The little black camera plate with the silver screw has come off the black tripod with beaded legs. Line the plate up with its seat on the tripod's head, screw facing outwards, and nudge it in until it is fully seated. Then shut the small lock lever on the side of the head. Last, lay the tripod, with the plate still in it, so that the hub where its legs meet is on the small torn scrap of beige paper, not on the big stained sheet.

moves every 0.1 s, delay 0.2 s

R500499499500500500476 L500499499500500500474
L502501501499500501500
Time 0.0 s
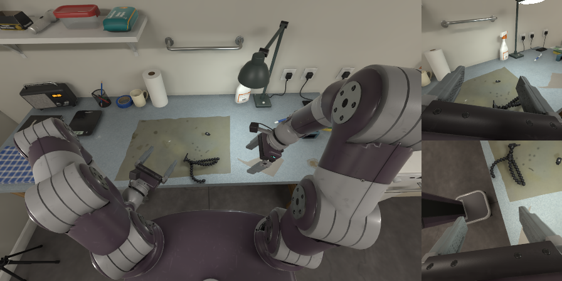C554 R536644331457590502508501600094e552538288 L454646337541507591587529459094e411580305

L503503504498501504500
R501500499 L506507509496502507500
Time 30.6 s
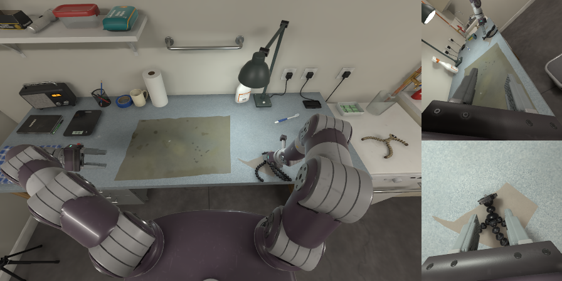C555 R577695364497587549600502503046e568578311 L392657337594533512481577440050e387602300

R501484494
R501493497
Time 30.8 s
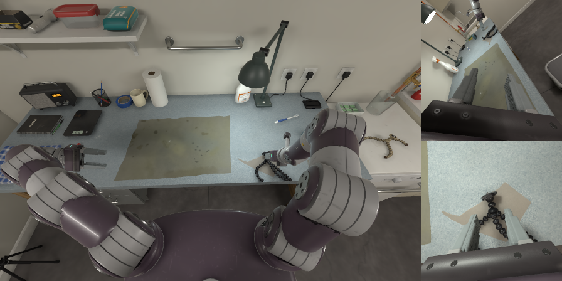C554 R578687362497587549600502503046e568572308 L392657337594532512481577440050e387602300

hold
hold
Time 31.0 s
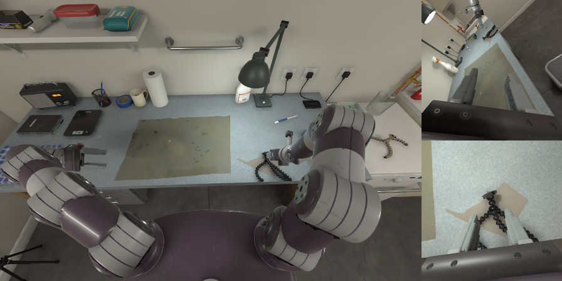C554 R578684361497587549600502503046e568570307 L392657338594533512481577440050e387602300

hold
hold
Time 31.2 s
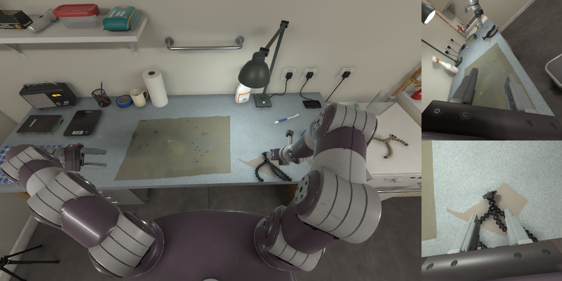C555 R577684360497587549600502503046e568570307 L392657337594533512481577440050e387602300

hold
hold
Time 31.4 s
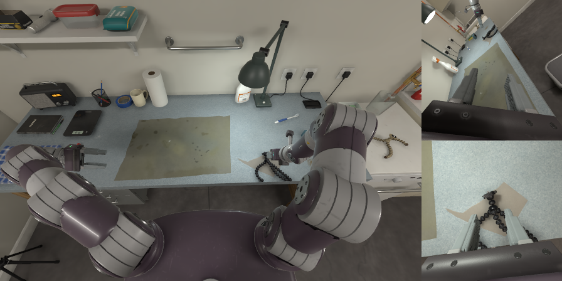C555 R577684360497587549600502503046e568570307 L392657337594533512481577440050e387602300

hold
hold
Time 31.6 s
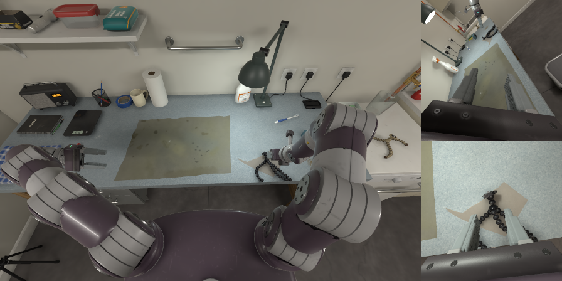C555 R577684360497587549600502503046e568570307 L392657337594533512481577440050e387602300

hold
hold
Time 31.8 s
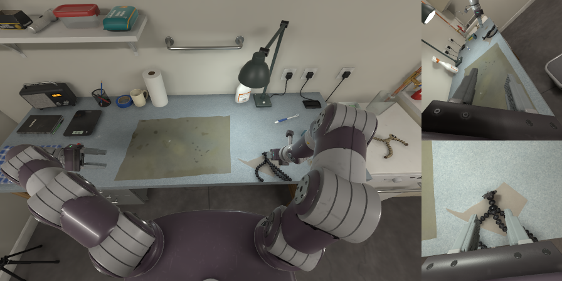C555 R577684360497587549600502503046e568570307 L392657337594533512481577440050e387602300

hold
hold
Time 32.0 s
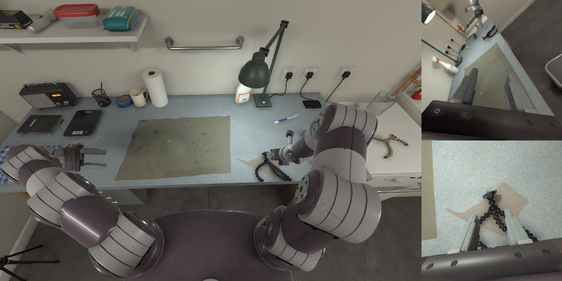C555 R577684360497587549600502503046e568570307 L392657337594533512481577440050e387602300

done
